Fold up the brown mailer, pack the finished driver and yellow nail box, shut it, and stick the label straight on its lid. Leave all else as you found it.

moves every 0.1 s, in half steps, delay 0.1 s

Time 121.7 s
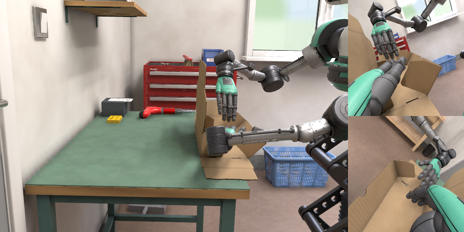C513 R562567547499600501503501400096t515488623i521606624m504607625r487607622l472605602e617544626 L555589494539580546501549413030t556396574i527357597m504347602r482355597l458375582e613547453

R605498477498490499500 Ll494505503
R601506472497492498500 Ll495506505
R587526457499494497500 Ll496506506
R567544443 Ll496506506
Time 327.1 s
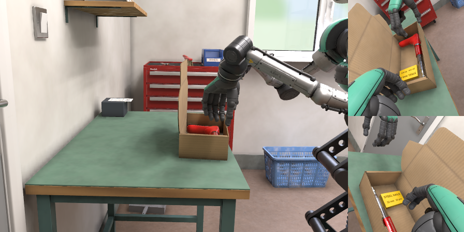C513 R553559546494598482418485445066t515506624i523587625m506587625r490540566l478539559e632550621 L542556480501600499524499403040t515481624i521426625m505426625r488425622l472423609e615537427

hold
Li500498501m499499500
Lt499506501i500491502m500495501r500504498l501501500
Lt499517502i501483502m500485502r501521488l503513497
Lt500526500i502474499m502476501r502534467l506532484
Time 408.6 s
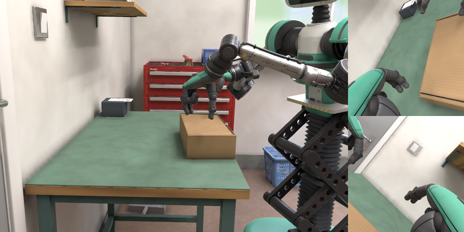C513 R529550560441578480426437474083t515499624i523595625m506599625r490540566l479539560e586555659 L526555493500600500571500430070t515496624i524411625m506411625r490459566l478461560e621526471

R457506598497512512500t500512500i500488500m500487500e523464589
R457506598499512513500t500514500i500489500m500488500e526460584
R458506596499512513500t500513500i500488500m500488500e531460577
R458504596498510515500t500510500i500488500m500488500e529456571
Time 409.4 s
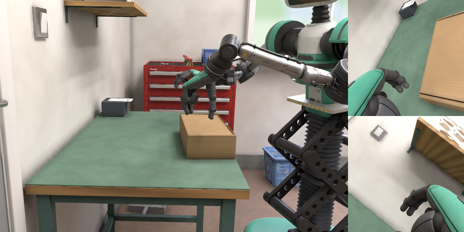C513 R510552600424564488437424488034t515523624i523571626m506572625r490540566l479539560e597537689 L526555493500600500571500430070t515496624i524411625m506411625r490459566l478461560e621526471

R451520592498510511500t501510498i500495499m500495499r500501498l500501498
R448526590498510511500t500502500i500499500m500499500r500500501l501500500
R449530588498510511500t500499500i500501500r500500501
R449530588498510511500l500500501
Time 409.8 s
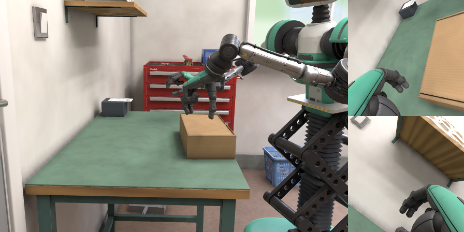C513 R500557620419558493443418493025t515528624i523567625m506568625r490540565l479539559e601531694 L526555493500600500571500430070t515496624i524411625m506411625r490459566l478461560e621526471

R449528588498510511500
R449528588498510511500t500499500e500502500
R449528588498510511500e498508496
R447530585498510511500e493516489
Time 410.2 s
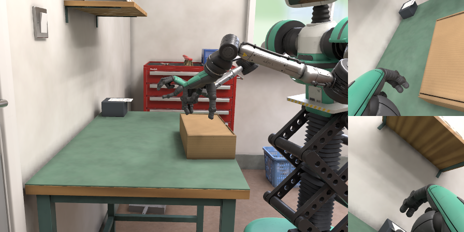C513 R489563638414551498449414498029t515525624i523569625m506569625r490540566l478539560e601531695 L526555493500600500571500430070t515496624i524411625m506411625r490459566l478461560e621526471

R437532574499508509500e488532477
R425536558e478542463
R417538548e465544453
R420536540
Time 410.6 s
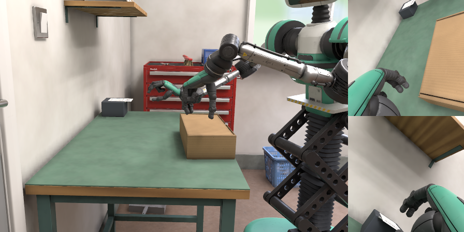C513 R475570653412547501453412500029t515525624i523569625m506569625r490540566l478539560e597538688 L526554493500600500571500430070t515496624i524411625m506411625r490459566l478461560e621526471

R448524525
hold
R498498499
hold
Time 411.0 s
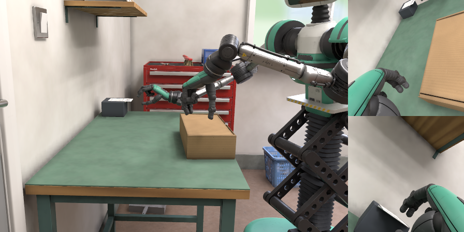C513 R466574657412547501453412500029t515525624i523569625m506569625r490540566l478539560e593541683 L525555493500600500571500430070t515496624i524411625m506411625r490459566l478461560e621526471

hold
R500500500
hold
R487500502
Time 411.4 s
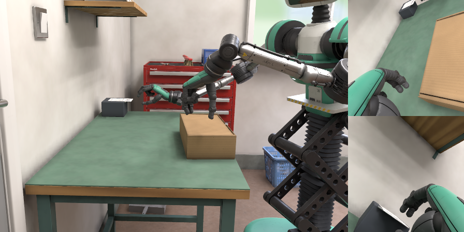C513 R466574657412547501453412500029t515525624i523569625m506569625r490540566l478539560e593541683 L526555493500600500571500430070t515496624i524411625m506411625r490459566l478461560e621526471

R464502506
R449504507
R452504506500502500500
R462502505
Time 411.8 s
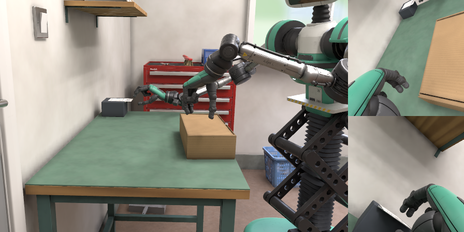C513 R458575658412547501453412500029t515525624i523569625m506569625r490540566l478539560e587543677 L526555493500600500571500430070t515496624i524411625m506411625r490459566l478461560e621526471

R467500504
R477498503
hold
hold
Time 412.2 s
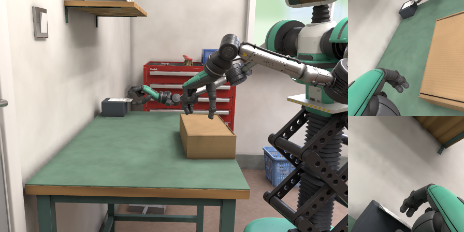C513 R452575658412547502453412501029t515525624i523569625m506569625r490540566l478539560e582543672 L526555493500600500571500430070t515496624i524411625m506411625r490459566l478461560e621526471

R500498500
hold
Rt500504500i500495500m500496500
R500500500
Rt500504500i500495500m500495500
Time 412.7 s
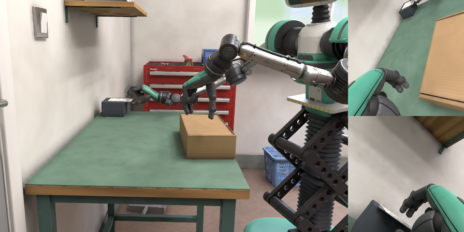C513 R452575658412547502453412501024t515527624i523566625m506566625r490540566l478539560e582543672 L526555493500600500571500430070t515496624i524411625m506411625r490459566l478461560e621526471

Rt500504500i500495500m500495500
Ri500495500m500496500
Rt500503500i500495500m500495500
Rt500504500i500495500m500495500
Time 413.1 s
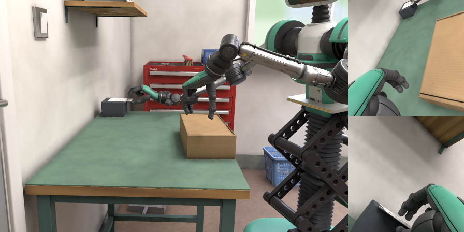C513 R452575658412547502453412501014t515531624i523560625m506561625r490540566l478539560e582543672 L526555493500600500571500430070t515496624i524411625m506411625r490459566l478461560e621526471

Rt500504500i500495500m500495500
Rt500504500i500495500m500495500
Rt500504500i500494500m500495500
Rt500504500i500495500m500495500
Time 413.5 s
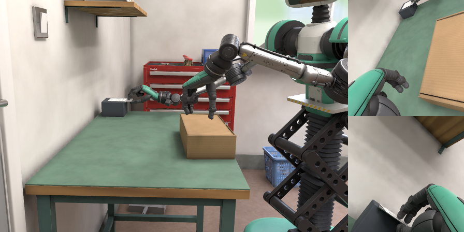C513 R452575658412547502453412501003t515536624i524554626m506555625r490540566l478539560e582543672 L526555493500600500571500430070t515496624i524411625m506411625r490459566l478461560e621526471

Rt500504500i500499499m500496500
Rt500505500m500499500
Rt500504499i499495499m500498499
Rt501508497i499493498m500496497r500500497l501500498
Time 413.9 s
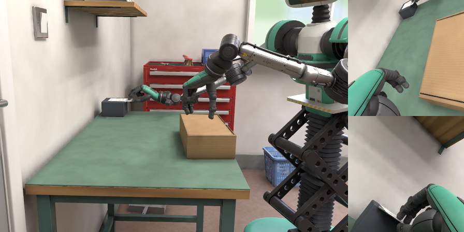C513 R452575658412547502453412501001t515537625i524553626m506553626r490540566l478539560e583543672 L526554493500600500571500430070t515496624i524411625m506411625r490459566l478461560e621526471

Rt501508497i498492498m500494497
Rt501509497m499496498r500500497l501501497
Rt501510497i499496499r500500497
Rl501500498
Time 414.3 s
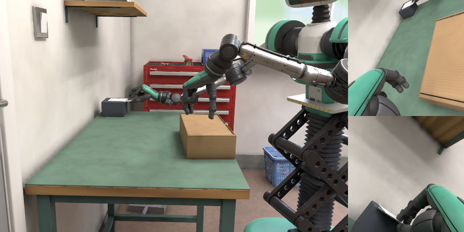C513 R452575658412547502453412501000t515537625i523550626m506551625r490540562l479540557e582543672 L526555493500600500571500430070t515496624i524411625m506411625r490459566l478461560e621526471

Rm500498499r500500497l500500498
Rl500500498
Rr500501497l500500498
hold
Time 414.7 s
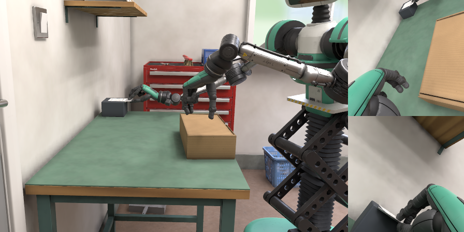C513 R452575658412547502453412501000t515537624i524551626m506551625r490541559l479540554e582543672 L526555493500600500571500430070t515496624i524411625m506411625r490459566l478461560e621526471

Rr500501497l500501498
hold
R509500501
R526494499i499495498r500501499l500501498
R542488497
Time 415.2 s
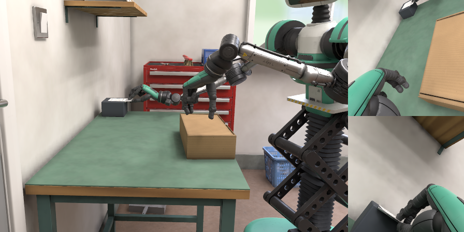C513 R453574658412547502453412501000t515539624i524552626m506552625r490541557l478541552e584543674 L525555493500600500571500430070t515496624i524411625m506411625r490459566l478461560e621526471

R550480498
R548478498
R545482499t500508497i499500500r500501500
R545478499
